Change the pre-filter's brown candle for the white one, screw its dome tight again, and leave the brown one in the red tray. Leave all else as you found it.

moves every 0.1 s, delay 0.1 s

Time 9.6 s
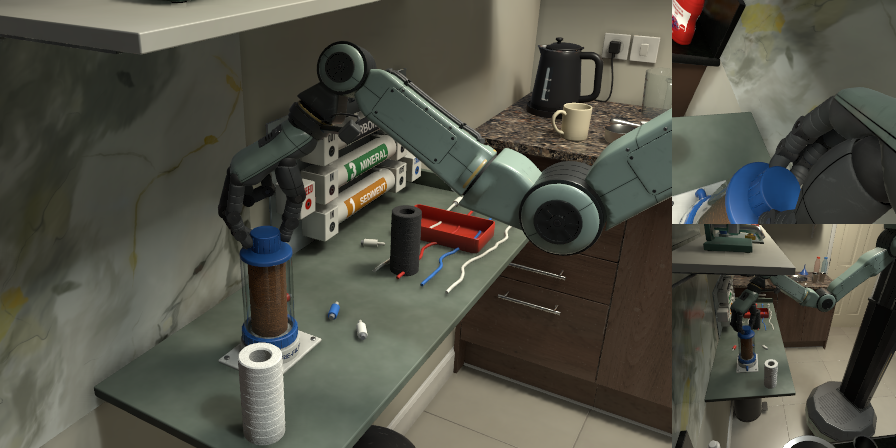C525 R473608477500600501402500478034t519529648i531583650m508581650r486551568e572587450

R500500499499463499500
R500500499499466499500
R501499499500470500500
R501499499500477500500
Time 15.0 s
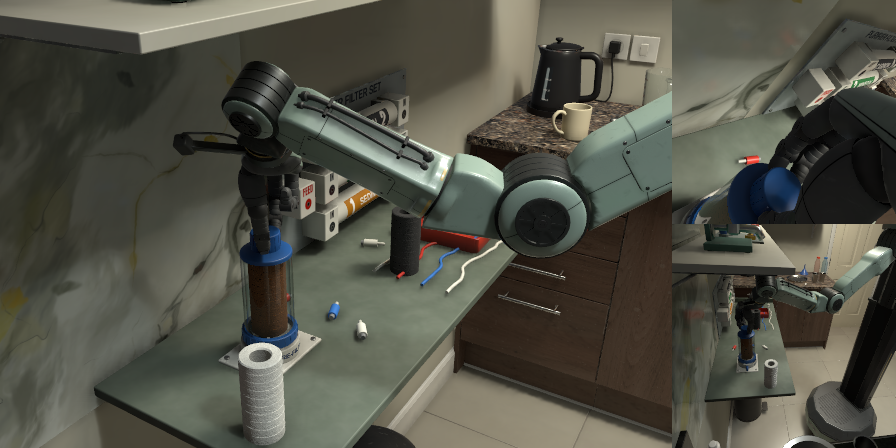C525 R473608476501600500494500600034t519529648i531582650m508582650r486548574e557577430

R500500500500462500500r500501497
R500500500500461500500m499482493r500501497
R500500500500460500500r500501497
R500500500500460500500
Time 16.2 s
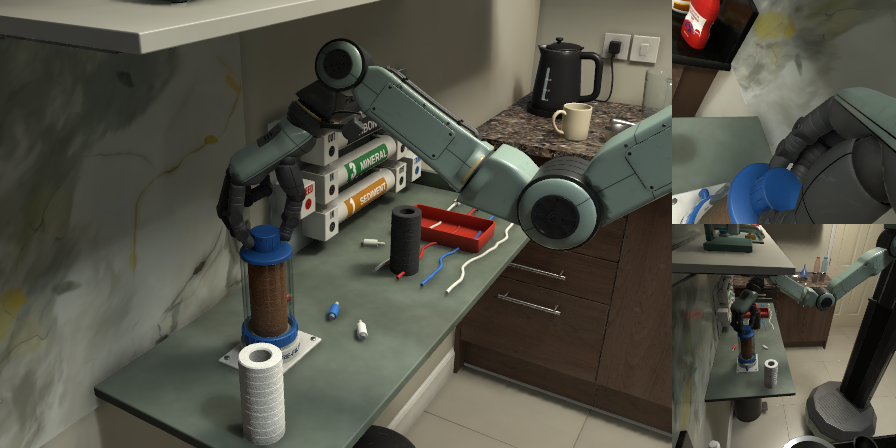C525 R473608476500600501404500471034t520529648i531582650m507582650r486551567e571585451

R500500499500464500500
R500500499500468500500
R500500499500473499500
R500500499500481499500
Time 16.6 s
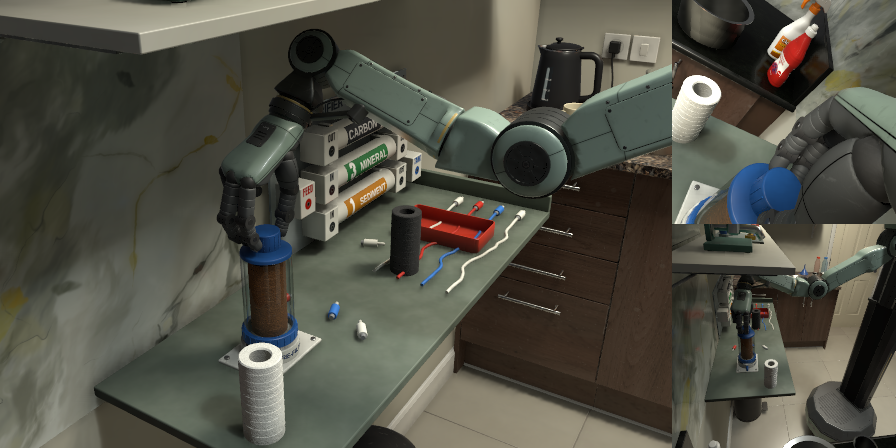C525 R473608476500600500432500427034t520529648i531582650m507582650r486551567e564571459

R500500499500489500500
R500500500500495500500
Rt503536488i498479494m500484494
Rt502529491i498482495m500487495r500501499
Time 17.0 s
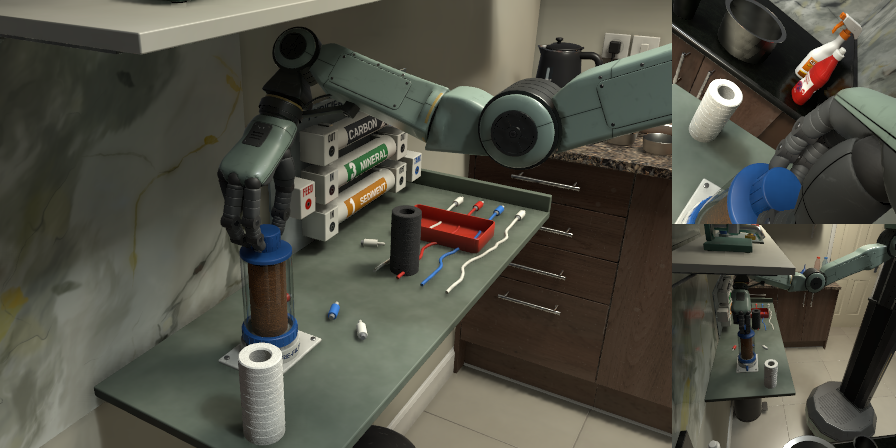C525 R473608476500600500444500417034t520529648i531582650m507581650r486551567e560563461

Rt501527492i498483495m500488495r500501500
Rt501515497i499491498m500493498
R500500500500501500500t500502500i500499500m500499500r500499501
Rt501500500i500501500m500501500r500499500
R501501500500501500500
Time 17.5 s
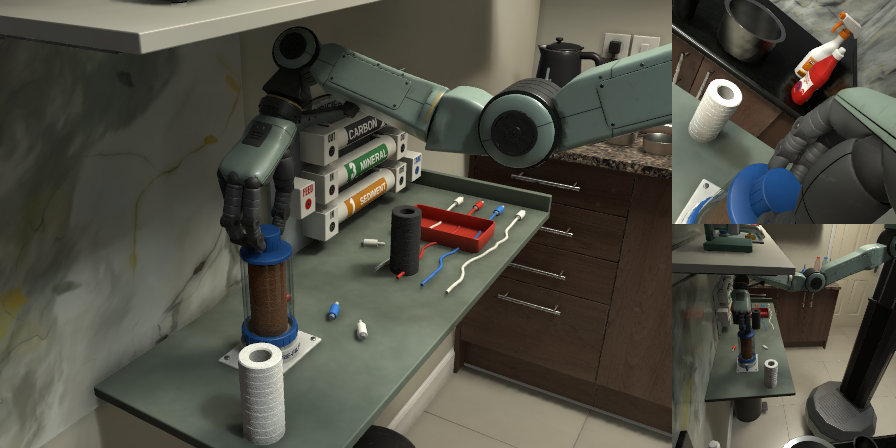C525 R473608476500600500443500418036t519527649i531582650m507582650r486552567e560563461

R501501500500503500500t500500499i500501500m500501500
R500500500500505500500
R500500500500510500500t501496500i499504500m500504500
R500500500500518500500t501494500i499509499m500509499r500498506
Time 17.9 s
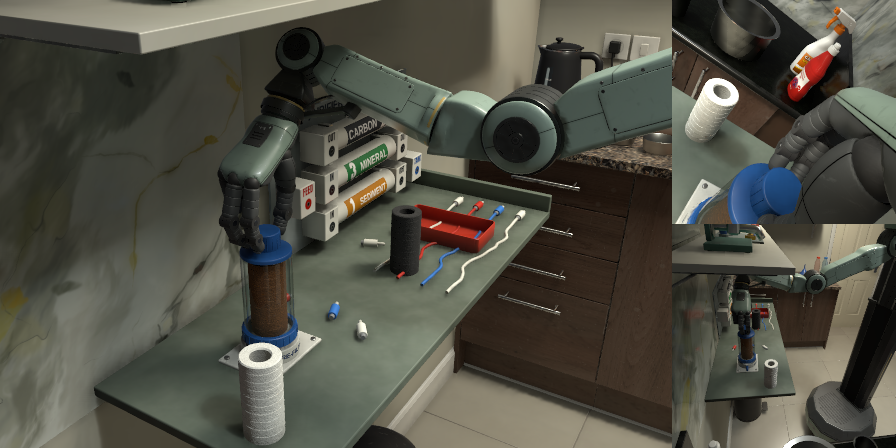C525 R473608476500600500440500420039t519526648i532584650m507584650r486551567e561565461

R501501499500526500500i499507500m500507500r500497508
R500500499500532500500t500498500i500503500m501503500r500497508
R500500499501535500500t500501500r500499506
R500500499501537500500i500499500r500500504
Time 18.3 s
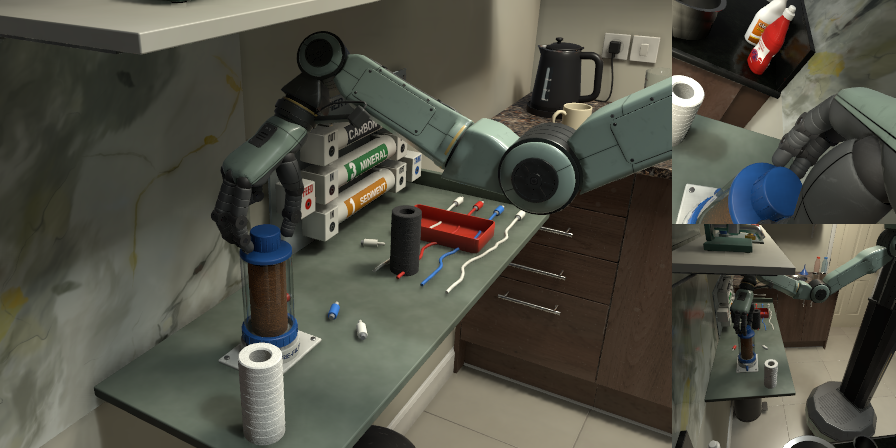C525 R473608476500600500414500448052t520520648i530592650m508592650r486548575e567578456

R500501499500538500500r500501503
R500500500500539501500
R500500500501539500500
R499500499501539500500
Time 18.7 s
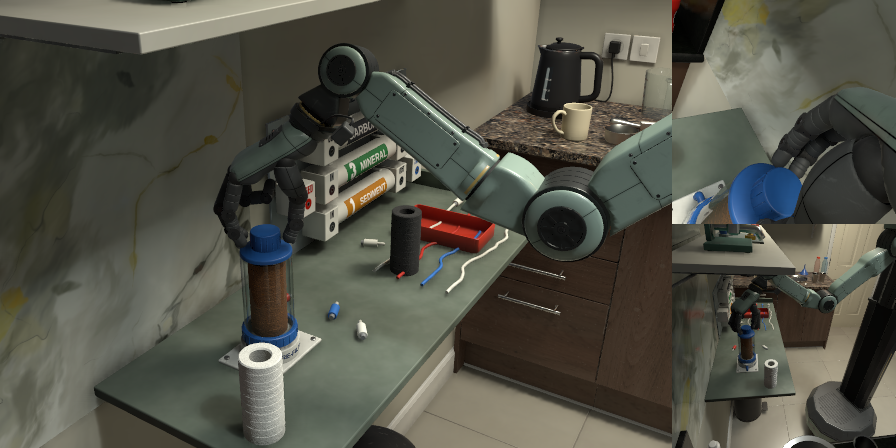C525 R473608476500600500400500504050t520521648i531591650m508591650r486548579e573589447

R499500499501539500500
R500501499500539499500
R500501500500539499500
R499501500501540499500
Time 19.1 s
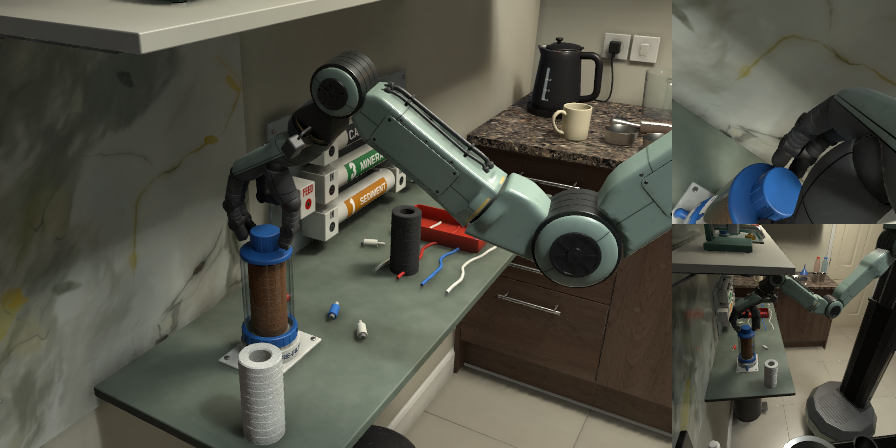C525 R473608476500600499420500560050t520522648i531591650m508591650r486549580e572592438

R499500500501540499500
R499500499501539499500
R499500499501539499500
R500500499500538499500
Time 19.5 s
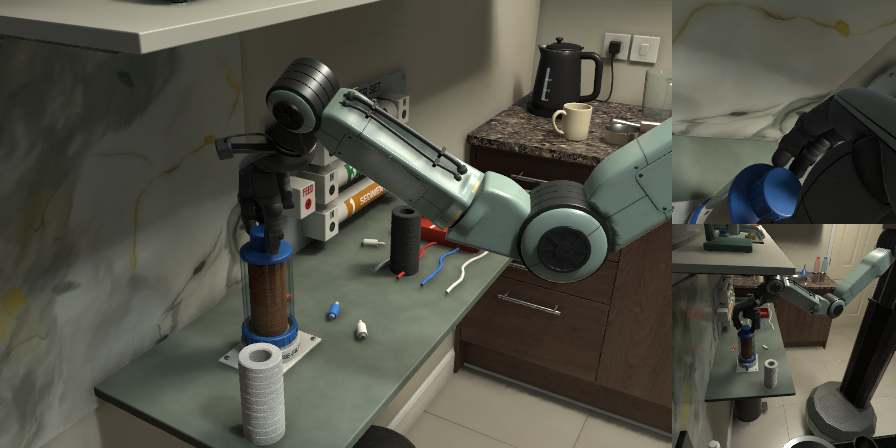C525 R473608476499600499469500595050t520522648i531591650m508591650r486549580e564585432

R500500500500535499500
R500500500500531499500
R500499500500524499500
R500499500500517499500
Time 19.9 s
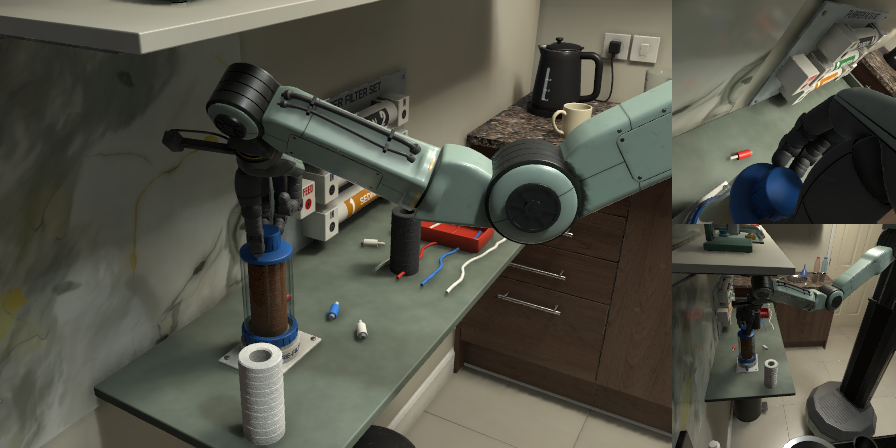C525 R473609476500600500523500597050t520522648i531591650m508591650r486549580e553571431

R500499500500509500500
R501499500500503500500
hold
R500500500
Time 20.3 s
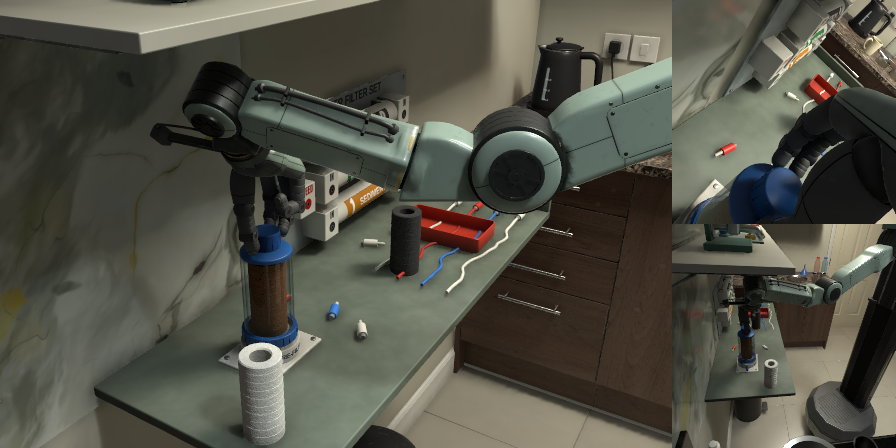C525 R473608476500600500539500592050t520522648i531591650m508591650r486549580e549564431

Ri500499500
Rt500503501i500495500m500496500
R500500500500499500500t500504501i500494500m500495500
Rt500504500i500494500m500495500
R500500500500499500500t499505500i500494500m500495500
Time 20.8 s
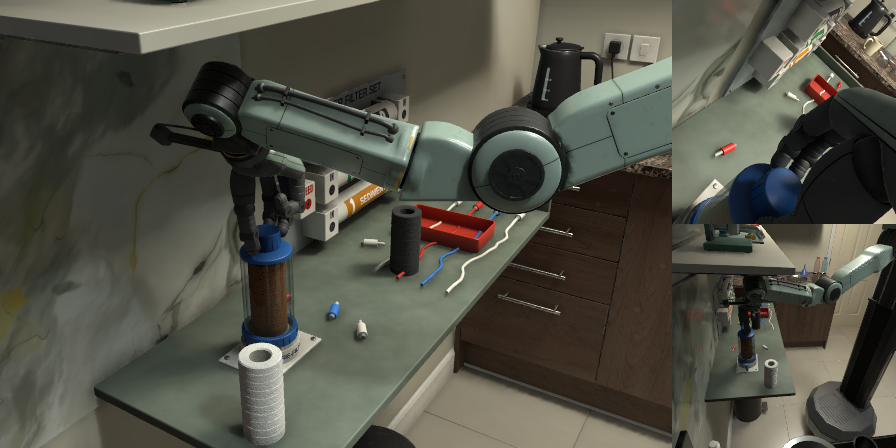C525 R473608476500600500538500593044t520524649i531587650m508588650r486549580e549564431

R500500500500498500500t499505500i500494500m500495500
Rt500499500i500499500m500495500
R500500499500498500500t500510498i499494498m500496499r500500499
R500500499500495500500t502525493i499487496m499490496r500500497
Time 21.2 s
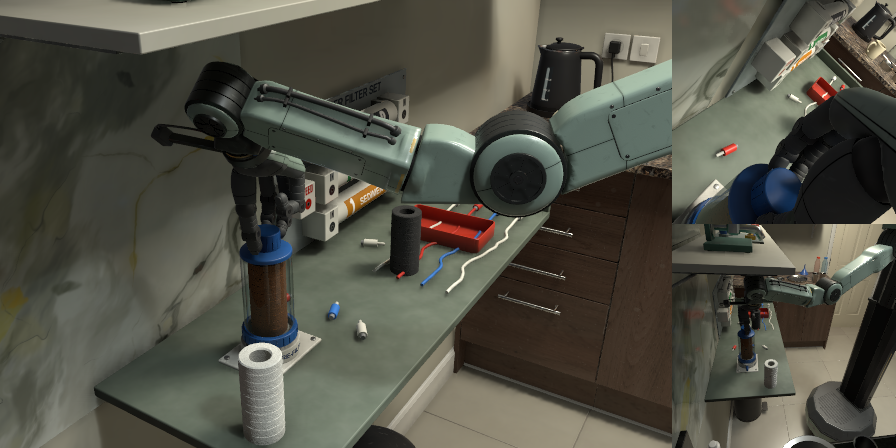C525 R473608476500600500536500593038t520525649i531583651m508583650r486549580e550565431

R500500499500487500500t503535489i498482495m499486494r500500496
R500500499500478500500t502528492i498485496m499489496r500500496
R500499500500471500500r500500497
R500499500500466500500t502529491i498483495m500487495r500500497
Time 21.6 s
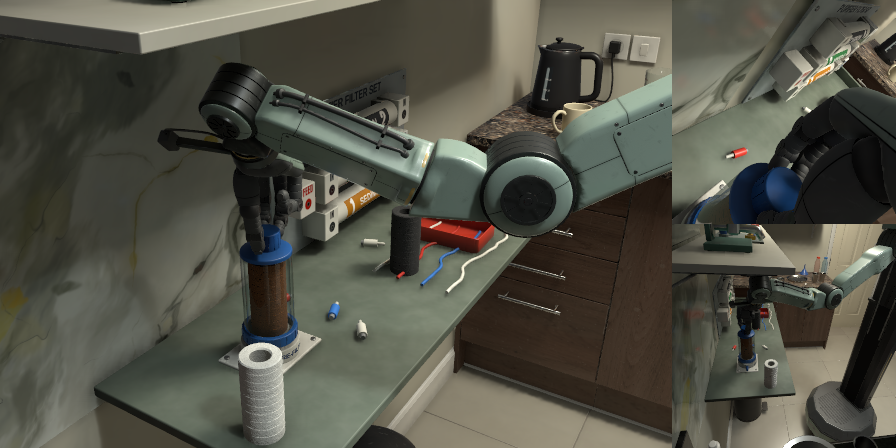C525 R473608476500600500517500599035t520528648i531582650m508582649r487549575e554573430

R500500500500464500500t502534489i498481495m500485494r500501497
R501500500500462500500t503538487i498479494m500483493r500501497
R501500500500460500500r500501497
R500500500499460500500r500501497
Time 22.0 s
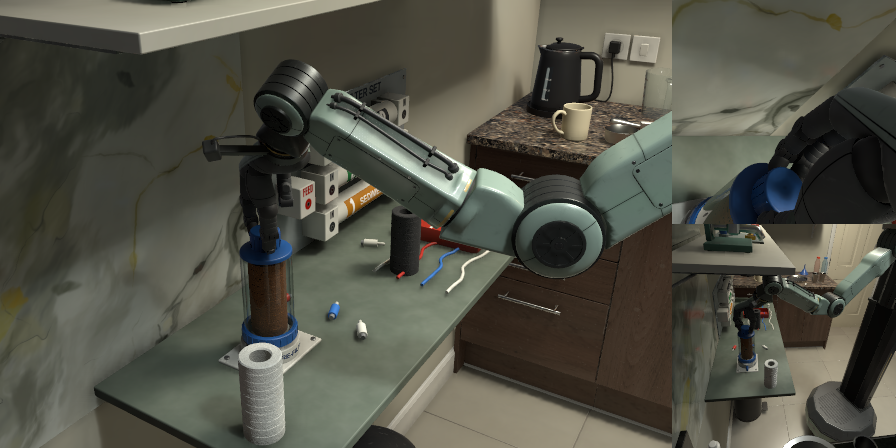C525 R473608476501600500463500593034t520529648i531582650m508582649r486550571e565586432

R500500500499461500500r500501497
R500500500499461500500
R500500500499461500500
R500500500499461500500
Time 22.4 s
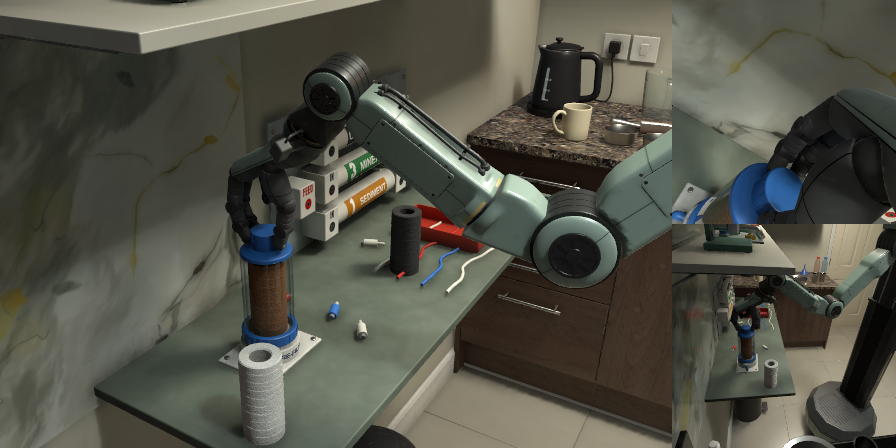C525 R473608476501600501416500555034t519528649i532581650m508582649r486551568e572591438

R500500500499461500500
R500500501499461500500
R500500501499460500500
R500500501499461500500
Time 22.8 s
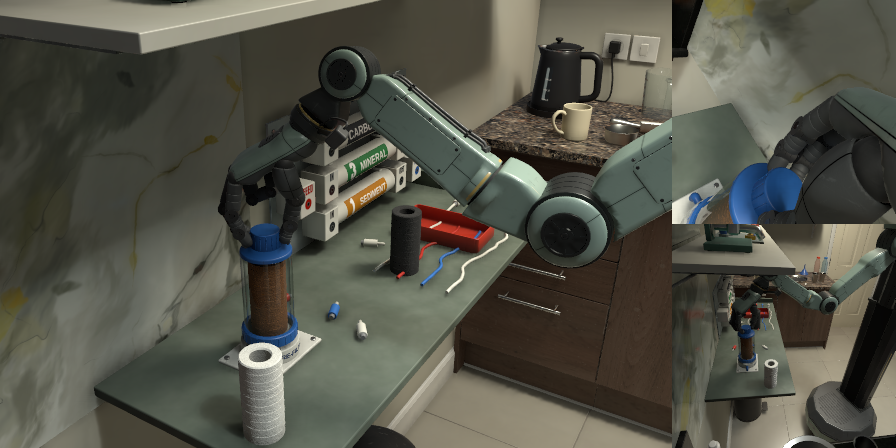C525 R473608476500600501400500498034t519528649i532581650m508582649r486551568e573588447

R500500501499461500500
R500500500500463500500
R500500500500467499500
R500500500499471499500
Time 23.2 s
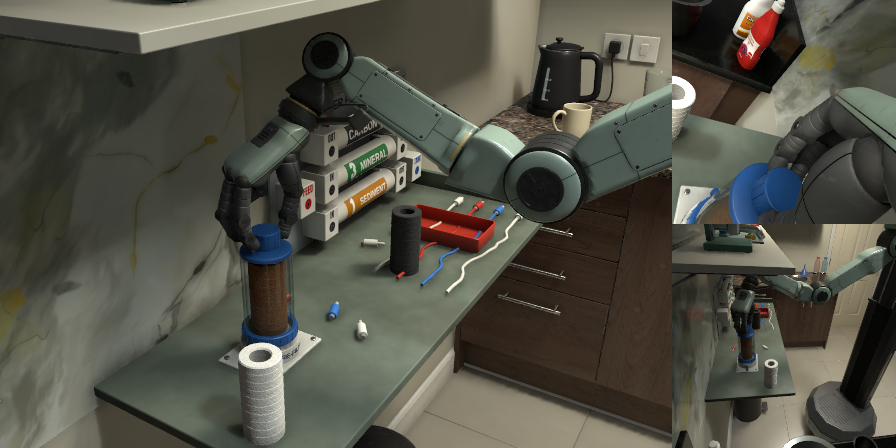C525 R473608476499600501418500443034t519528649i532581650m508582649r486551568e567577456

R500500500499478499500t505538487r500501500
R500500500500486499500
R500500500500493499500
hold
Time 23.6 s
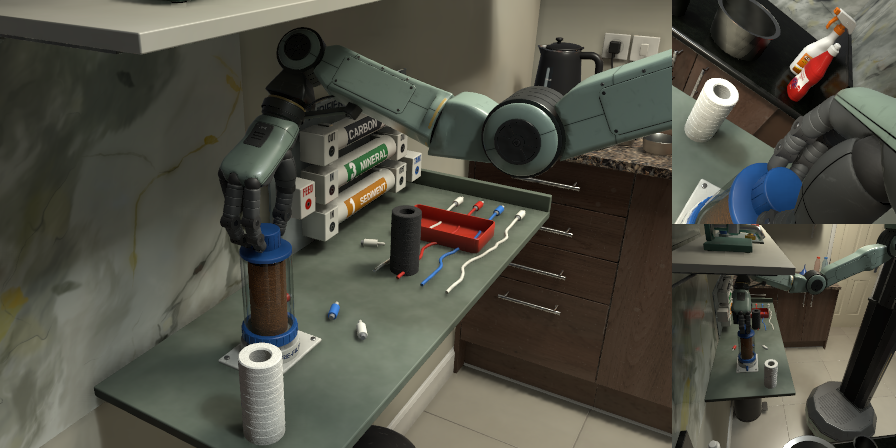C525 R473608476500600500442500418034t520528649i532581650m508582649r486552568e560564461

R500500500500500500500
hold
Rt503527492i497486496m499488496
Rt501508498i499496499m500496499
R500500500500501500500t500499500i501500500m500501500
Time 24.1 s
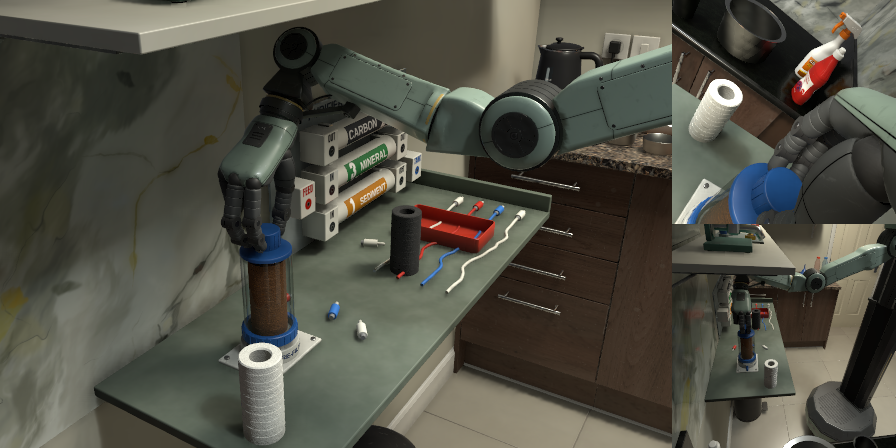C525 R473608476500600500444500417035t520528649i531581650m508582649r486552568e560563461

R500500500500502500500i500501500
R500500501500502500500i500501500m500501500
R500501500500503500500t500501500m500501500
R500500500500507500500t500498500i500503500m500503500
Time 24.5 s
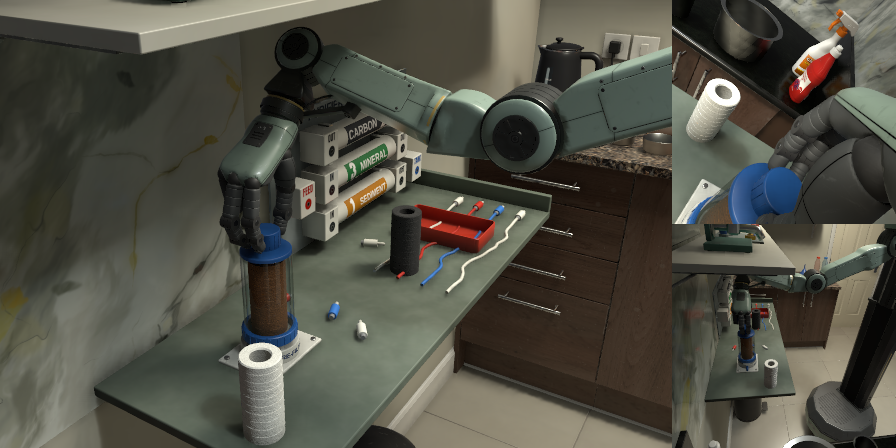C525 R473608476500600500442500419039t520526649i532583650m508584650r486552568e560564461

R500500500500516500500t500494500i499508500m500507500r500498504
R500500500500525500500t500494500i499508500r500497507
R500500499500531500500t500497500i499504500m500503500r500497508
R501500499500534500500t500501500r500499507
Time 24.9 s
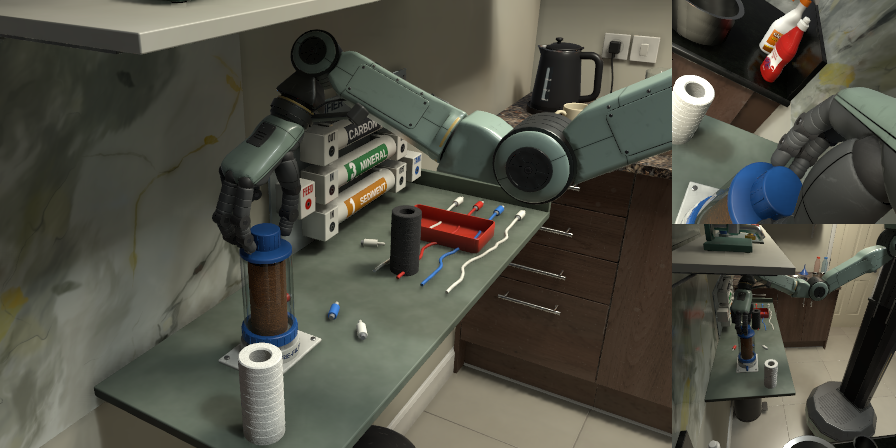C525 R473608476500600500420500439052t519520649i531591650m508591650r487549573e565573458

R501501499500536500500t500501500
R500500500500538500500t500501500r500500503
R499500500501539500500
R499500499501539500500
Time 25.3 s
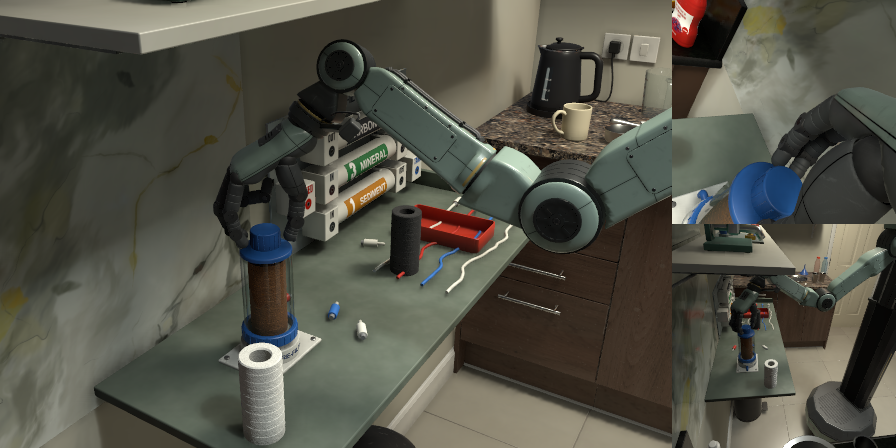C525 R473608476500600500400500492051t520521649i531591650m508591650r487548579e572586450

R500500499500539500500
R500500500500539500500
R500501500501539499500
R499501499501539499500
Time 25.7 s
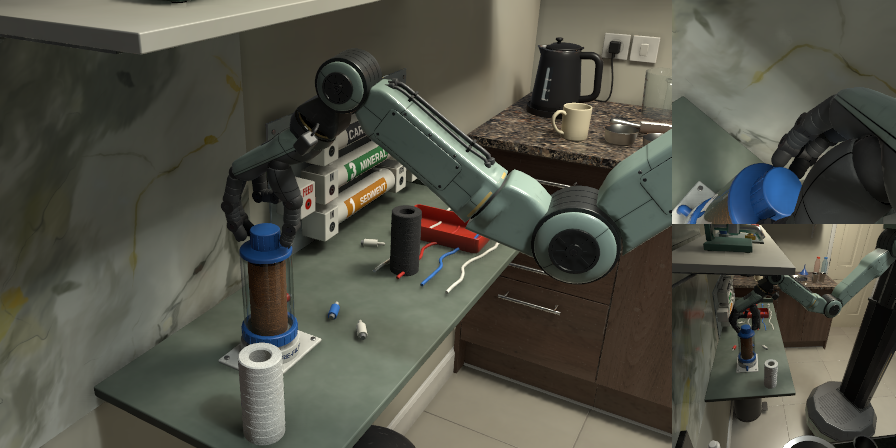C525 R473608476499600499413500550050t520521649i531591650m508591650r487548580e573592441

R499500499501540499500
R500500499501540499500
R499500500501540499500
R499500500500539499500
